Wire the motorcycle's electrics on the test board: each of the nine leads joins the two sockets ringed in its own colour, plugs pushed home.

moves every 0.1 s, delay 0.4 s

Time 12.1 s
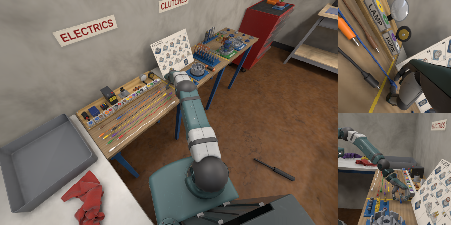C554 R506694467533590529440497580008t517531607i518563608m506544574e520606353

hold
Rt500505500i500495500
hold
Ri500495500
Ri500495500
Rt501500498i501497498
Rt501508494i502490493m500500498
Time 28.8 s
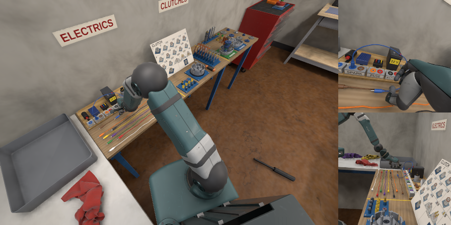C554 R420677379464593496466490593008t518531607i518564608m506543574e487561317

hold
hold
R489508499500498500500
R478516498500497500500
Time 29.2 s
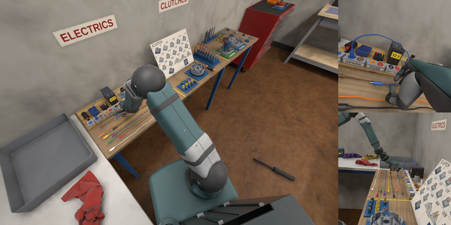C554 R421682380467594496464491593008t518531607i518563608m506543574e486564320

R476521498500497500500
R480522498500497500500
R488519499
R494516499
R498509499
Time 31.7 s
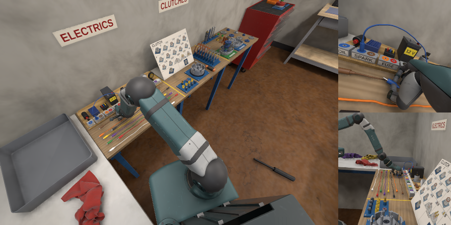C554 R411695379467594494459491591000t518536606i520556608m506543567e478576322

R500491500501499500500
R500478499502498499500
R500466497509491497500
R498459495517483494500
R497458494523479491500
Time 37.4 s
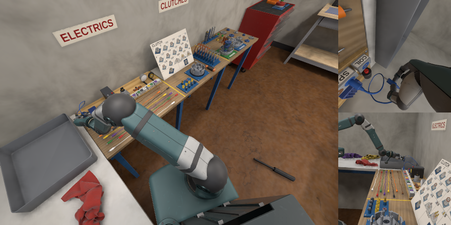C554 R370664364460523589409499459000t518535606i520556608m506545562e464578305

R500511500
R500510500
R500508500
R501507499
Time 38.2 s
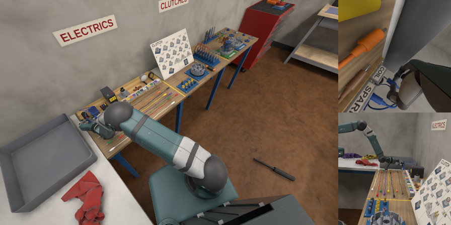C554 R370677364460522589409496460000t518535606i520556608m506545562e461589307

R502504499t503516490i501484488
R501505499t503518489i501482487
R500505500t504520487i504482486
R500505500i504482487
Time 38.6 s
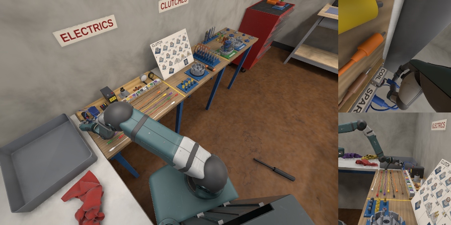C554 R370678364460526588408495460000t518536606i522556609m506545562e461588307

hold
hold
hold
hold
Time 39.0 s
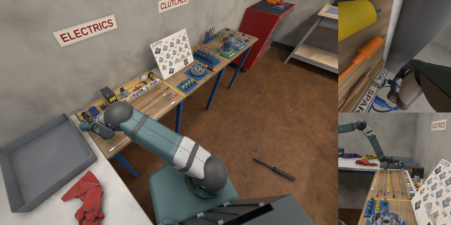C554 R370679364461528588408495460000t518536606i519556608m506545562e460588307

hold
R500500500500500500500
hold
hold
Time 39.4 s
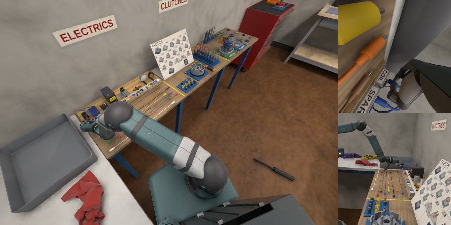C554 R370680364461528588408496460000t518536606i519556608m506545562e460589307

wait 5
Rt503516490i503485490
Rt501507497i501494497
Rt500499500i500501500
Rt500497500i500503500
Rt500494502i499505500
Rt500494500i499507499m500499505
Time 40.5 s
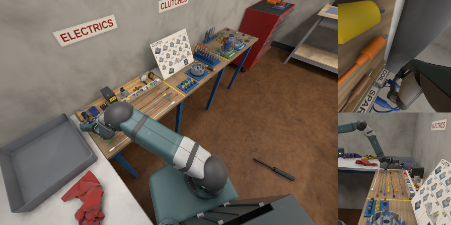C554 R370680364461528588408496460000t518536606i519556608m506545562e460589307

Rt500497500m500499506
Rt500500499i500502499m500500506
Rm500500506
R500496501i500499500m500500505
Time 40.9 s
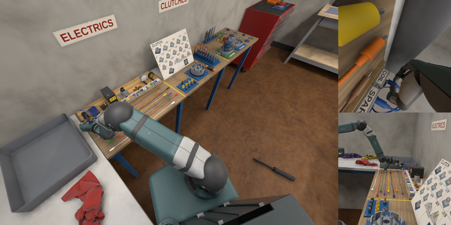C554 R370680364461528588408496460004t518533606i519559608m506545562e461589307

R500493502498501500500t500501500m500499505
R500491503490503501500m500500502
R499489503480505501500m500500502
R499492502473508502500m500500501
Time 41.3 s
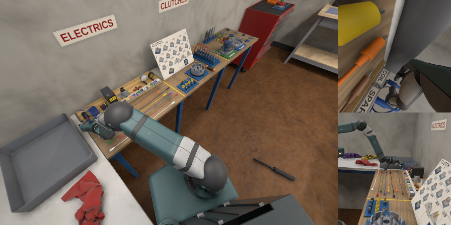C554 R370680364461528588408496460009t518530606i518563607m506545569e461589307

R500497501470510502500
R500500501469512502500
R500500502469513502500
R500500502470515501500
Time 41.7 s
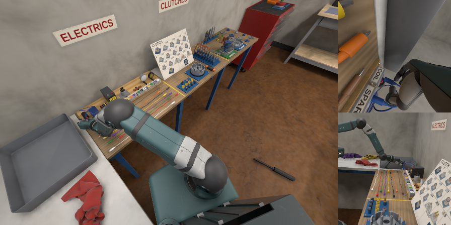C554 R370677365464541584407489465008t518531606i518563607m506544573e462584307

R500501501471516501500
R500501501471517501500
R500501501472518501500
R500502500476518501500m499500500
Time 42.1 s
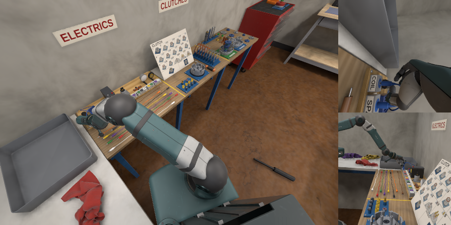C554 R370677365475574563404475491007t518531606i518563607m507544574e465579308

R500502500479516501500
R501502500484513500500
R501502500488510500500
R500501501493506500500m500499501
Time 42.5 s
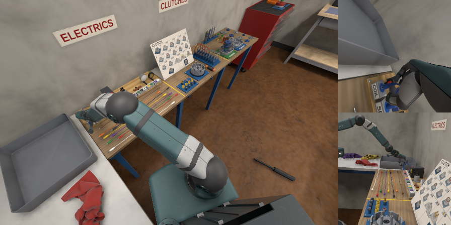C554 R371678364485594531406476526007t518531606i518563607m507544574e466579309

hold
R500501500m500499502
hold
hold
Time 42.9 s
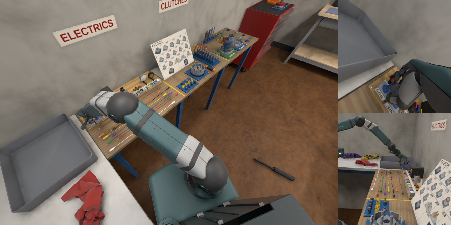C554 R371679363488599509415485550007t518531606i518563607m506544573e466580310

R501502501t500505500i501496500m500501501
R502502502m500501500
R501502502i501495500
Ri500495500
Rt500497500i500495500
Ri499500500
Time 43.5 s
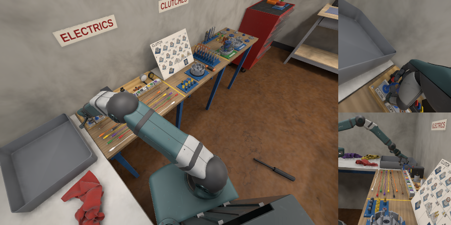C554 R371679363488599507416486552006t518532606i518562608m506543574e466580310

Rt501509495i502490494m500500499
R501501500t502521487i504481486m500500497
Rt504528481i506475480
Rt504527480i506475479m500500497
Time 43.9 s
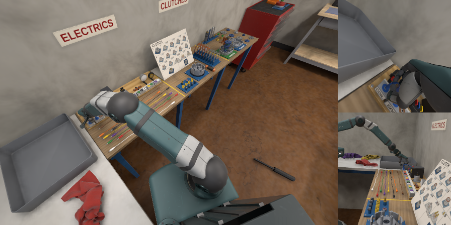C554 R372679364489599507416486552001t518535606i519557608m506543574e466581310

Rt504527480i506474479m500500497
Rt504528479i507474478
Ri507473478m500500497
Rt504528478i507473477m500500497
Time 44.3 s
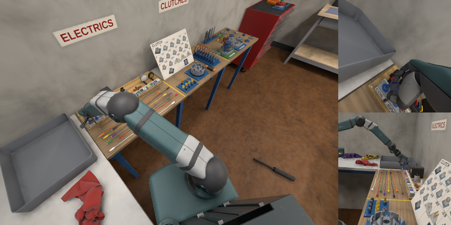C554 R372679364489599507416486552000t518535606i519557608m506544571e466581310

hold
Ri507472477m500500497
R499502499
hold
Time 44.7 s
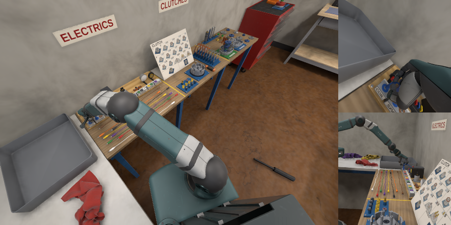C554 R372679364489599507416486552000t518536607i518557609m506544568e466580310

R499505499t504528478i507472476m500501498
R499507499
R500511499
R500514500
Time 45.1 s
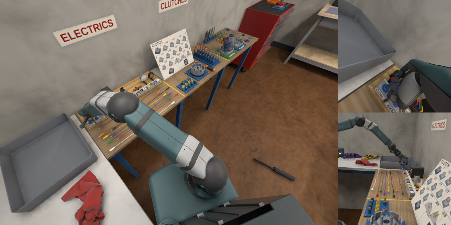C554 R371679363488599507416486552000t518536607i518557609m506544564e466580310

R501515500
R501517499
R501518499
R501518499
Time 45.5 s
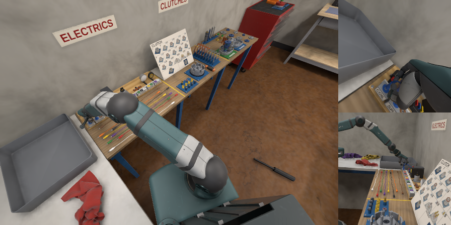C554 R371680364488599508416485552000t518537606i518558609m506545563e465581310

hold
Rt504526481i507471477
R500513500
R501511500
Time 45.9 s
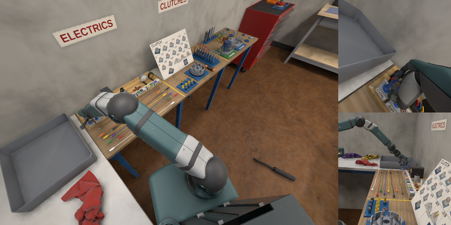C554 R370680364487599508416484552000t518538605i518558608m506545563e464582311

hold
hold
R502510500
R504509500
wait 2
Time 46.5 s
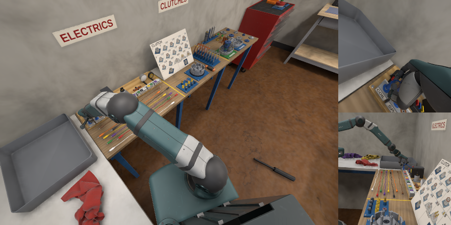C554 R371680364487599508416485552000t518538605i518558608m506545563e465581310

R502513499
R502516499
R502518500
R502518500
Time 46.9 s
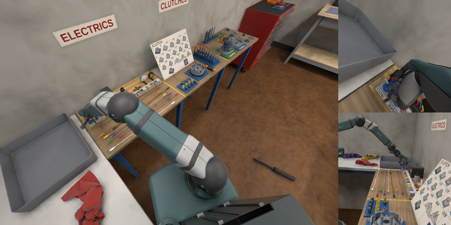C554 R371680364487599508416485552000t518538605i518558608m506545563e465581310

hold
hold
R502511500
R502508500
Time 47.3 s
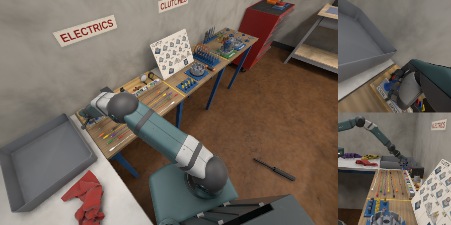C554 R371681364487599508416485552000t518538605i518558608m506545563e465582311

R502507500
R502507500500500499500
hold
hold
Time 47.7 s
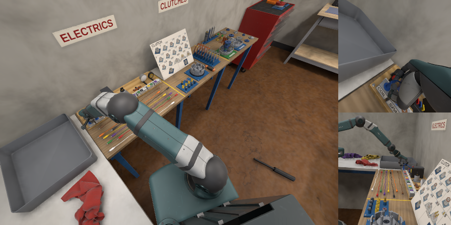C554 R371681363487599508416485552000t518538605i518558608m506545563e465582311

R501505499t504524482i506474480m500500501
R501503499t502513492i503484490m500499505
R501502499t500499500i500499498m500500506
R501499499t500493502i499505499m500498508
R502488499t500492502i499506499m500499509
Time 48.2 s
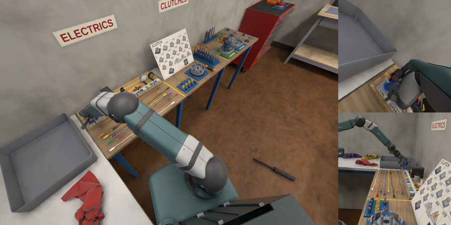C554 R372681364487599508416485552000t518538606i518558608m506545563e465581310

R503474498500500500500t500493501i499506500m500499507
R507462495499502501500t500498499i500502500
R515459491497504502500
R534475484493508503500i500499500m500501500
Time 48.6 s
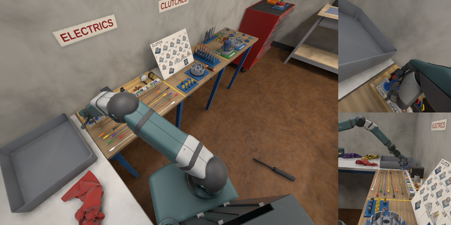C554 R372680363488599507416486552002t518535606i518560607m506544570e466581310

R552494480490513504500
R562503488488517505500m500500499
R564506500488520505500
R560513507488521505500
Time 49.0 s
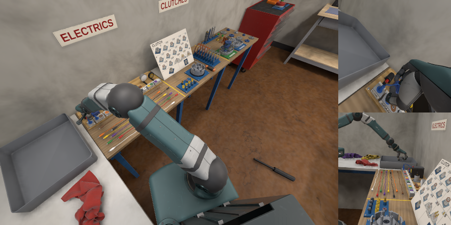C554 R378665360486599505419486556008t518531606i518564608m506543575e471569307

R551521509490519505500
R536529508493515504500
R522533506495510502500
R512529504497505501500
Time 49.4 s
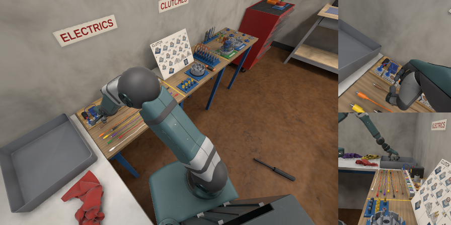C554 R403666356477597493437491577008t518531606i518563608m506543574e483555304

R506522503
R503512502
R501504501500500500500
hold
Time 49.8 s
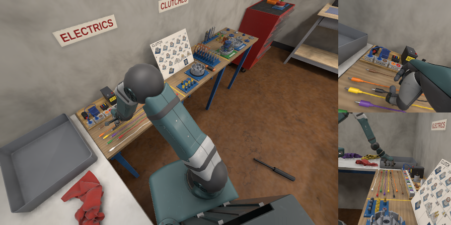C554 R416679358470595488454496589007t518531606i518563608m506543574e485556309

R501500500
hold
hold
hold
R492508497500499500500
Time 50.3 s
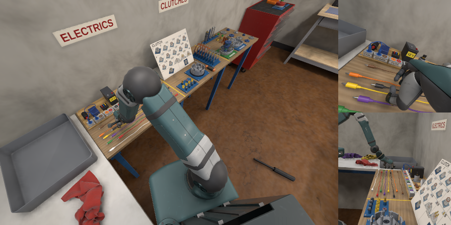C554 R417683358470595488455496589007t518531606i518563608m506543574e483559311

R485517495500497500500
R484523494500497500500
R487523495500498500500
R492519497
R497514499
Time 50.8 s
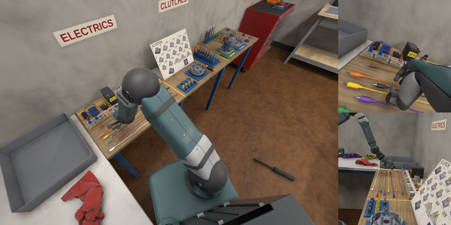C554 R415685357470595488454497589007t518531606i518563608m506543574e482560312

R499508499
hold
Rt500500501
Rt500499502
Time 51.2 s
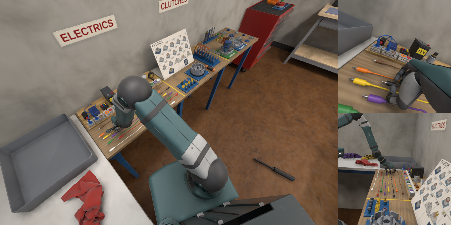C554 R411694356470595487451497587007t518531606i518563608m506543574e476568313

hold
hold
Rt500503501i500495500
Rt500504501
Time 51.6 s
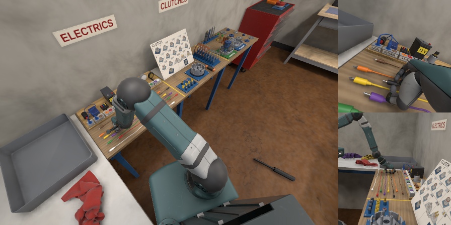C554 R410695356470594487451497587007t518532605i518563608m506543574e475570314

hold
Rt500498501i501495500
Ri501495500
Rt500500499i500497498
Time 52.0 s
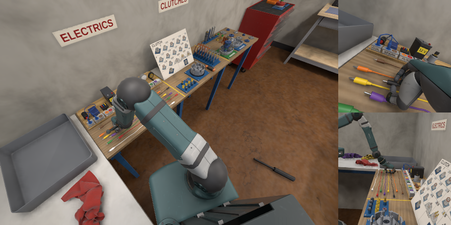C554 R410695356470594487451497587005t517532606i518561608m506543574e475570314

Rt501510496i502491494m500500498
Rt502518491i503485489m500500497
Rt502521489i504483488m500500497
Ri503482488m500500497
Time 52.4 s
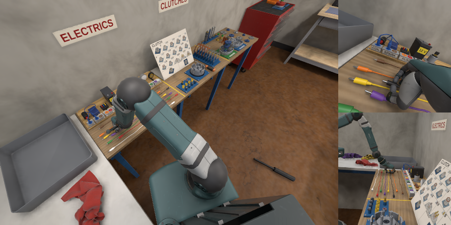C554 R410695356470594487451497587002t518533606i519556608m506543574e475570314

Rt502520489m500500497
Rm500500497
Rt502520488i504481487m500500497
hold
